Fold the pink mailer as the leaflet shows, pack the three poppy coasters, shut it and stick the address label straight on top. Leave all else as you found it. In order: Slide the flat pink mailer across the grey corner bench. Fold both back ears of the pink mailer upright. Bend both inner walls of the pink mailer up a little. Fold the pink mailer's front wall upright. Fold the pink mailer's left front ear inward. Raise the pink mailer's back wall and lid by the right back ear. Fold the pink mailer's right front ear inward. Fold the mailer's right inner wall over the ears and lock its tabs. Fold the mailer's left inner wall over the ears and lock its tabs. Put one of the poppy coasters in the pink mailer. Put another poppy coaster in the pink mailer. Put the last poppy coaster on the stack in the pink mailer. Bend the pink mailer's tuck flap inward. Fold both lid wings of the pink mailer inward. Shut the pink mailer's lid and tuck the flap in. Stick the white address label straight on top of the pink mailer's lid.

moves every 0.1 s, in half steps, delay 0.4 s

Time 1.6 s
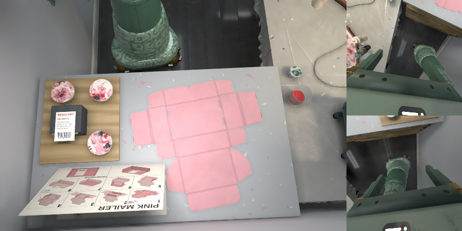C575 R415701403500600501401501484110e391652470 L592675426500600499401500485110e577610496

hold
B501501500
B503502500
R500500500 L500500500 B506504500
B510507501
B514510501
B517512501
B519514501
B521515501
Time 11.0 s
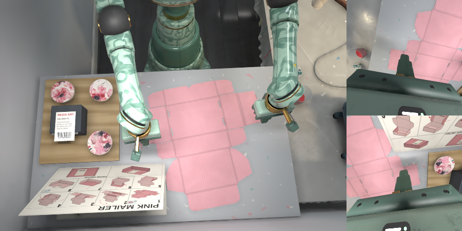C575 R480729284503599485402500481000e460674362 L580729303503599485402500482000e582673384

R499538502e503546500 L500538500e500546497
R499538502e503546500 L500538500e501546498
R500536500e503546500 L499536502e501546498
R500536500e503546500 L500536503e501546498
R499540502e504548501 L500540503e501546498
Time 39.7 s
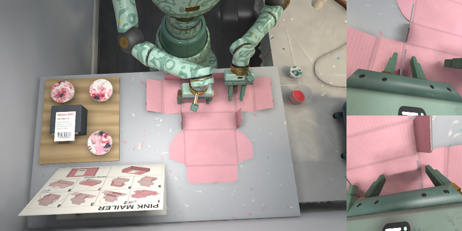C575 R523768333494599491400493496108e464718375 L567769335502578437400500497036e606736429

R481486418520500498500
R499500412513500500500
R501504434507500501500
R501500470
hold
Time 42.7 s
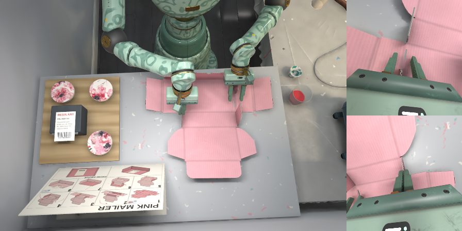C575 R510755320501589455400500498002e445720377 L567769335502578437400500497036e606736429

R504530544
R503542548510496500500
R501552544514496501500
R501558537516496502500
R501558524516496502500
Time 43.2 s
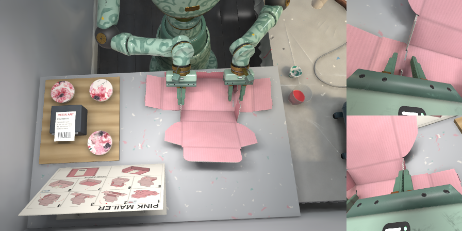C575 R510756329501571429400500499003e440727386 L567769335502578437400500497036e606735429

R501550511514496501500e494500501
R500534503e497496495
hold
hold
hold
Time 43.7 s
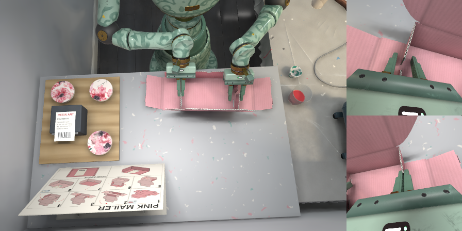C575 R510763339502574433400501498003e439731391 L566769335502578437400500497036e606736429

L503514500497502500493
R501512493504500501497
L504514498497500500493
hold
R499512494504500501504 L504514498497500500493
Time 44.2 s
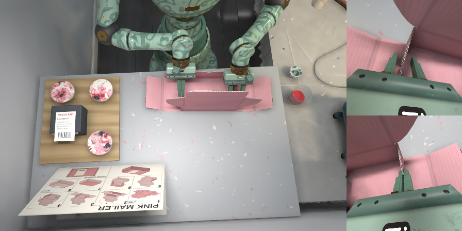C575 R510765340502575434400501497002e439730390 L567769335502577437400500497035e606736429

hold
L504514498497500500494
hold
L501514498496502502497
hold
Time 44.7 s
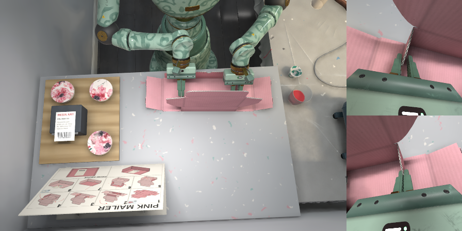C575 R510765340502575434400501497002e439730390 L567769335502578437400500497016e606736429

L503516500497502500497
hold
hold
R499512494506500502512
hold
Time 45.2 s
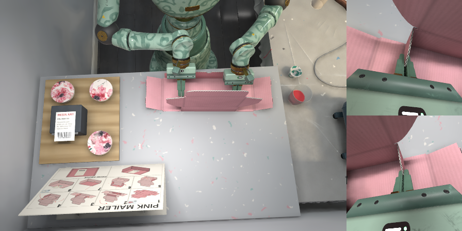C575 R510765340502575434400501497002e439730390 L566769335501577437400500497003e606736429

hold
hold
R501492498513500500500
R500472500533500501500
R500454503550500501500e530486472
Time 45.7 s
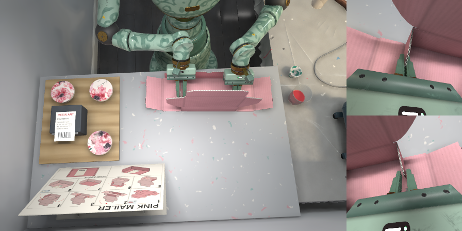C575 R510767339502576435400500497014e439730390 L566769335501577437400500498003e606736429

R502448507557500502500e540478463
R496448518554500502500e531472461
R486452540546498500500e496456456
R475462564533498501500e455440454
R464480584517500501500e432446469
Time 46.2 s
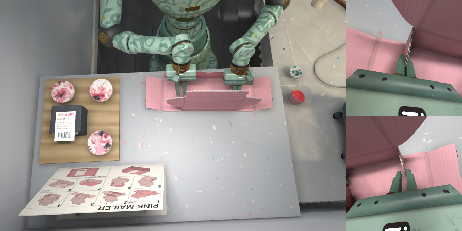C575 R510759340501593462400500498014e444728385 L566769335501577437400500498003e606736429

R457492596e431466494
R456496600e440480508
R464496581e455480505
R481500543e477484500
Re494492498
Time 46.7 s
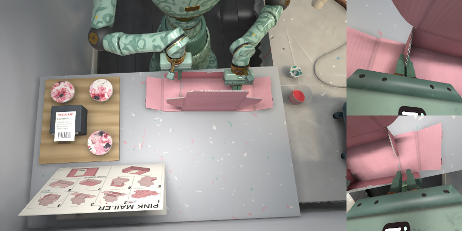C575 R503750358501599485400501497014e434716377 L566769335501577437400500498003e606736429

hold
R501500498502500501500
hold
hold
hold
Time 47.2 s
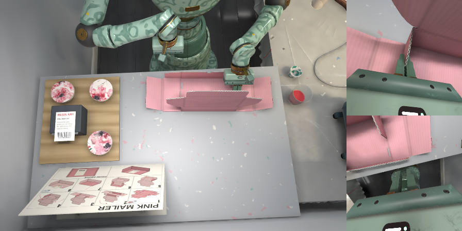C575 R498750369501599486400501497014e427714378 L566769335501577437400500498003e606736429

R508542506501502496500
R516584515502502491500
R519602521500502490500e500582587
R518596517499502489500
R500560490491502493500
R483520461485500496500
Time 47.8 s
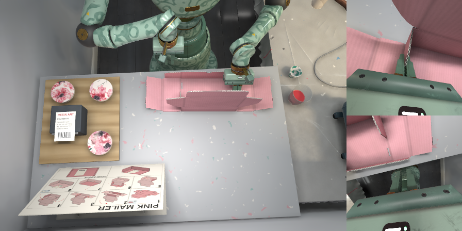C575 R499755370503599487400502498014e428721384 L566769335501577437400500498003e606736429

R481502447485498493500
R492500443487498490500
R506500441497498488500
R522500441507496485500
R540500447512496484500
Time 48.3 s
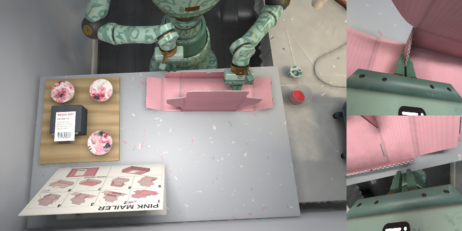C575 R499771368509598480400509498014e424727395 L566769335501577437400500498003e606735429

R552498457514498486500 L500516500497502500500
R560498473513500490500
R563498489514500496500
R570498505515500497500
R558500518514500498500
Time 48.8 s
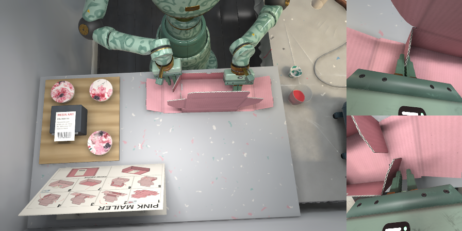C575 R504771353522596484402522496014e428726390 L567769335502577437400500497003e606736429

R546500529513500500500
R537500534510500500500
R526500531
R514502524
R508500516
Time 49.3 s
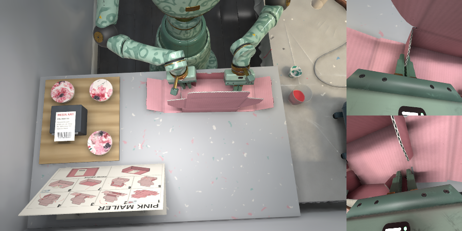C575 R518771352525597495403525499014e440726385 L567769335502577437400500497003e606735429

R501500506
R482494481497500500500
R461486459493500499500
R440468460486500499500
R429452477484498498500
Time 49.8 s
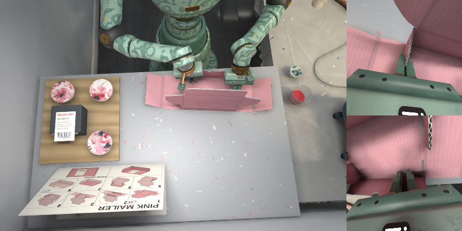C575 R524771359525597500403525500014e444727385 L566769335499578437400499501003e607735429

R427434498486500499500
R437430511489500501500
R463454511493500502500
R488484503
hold
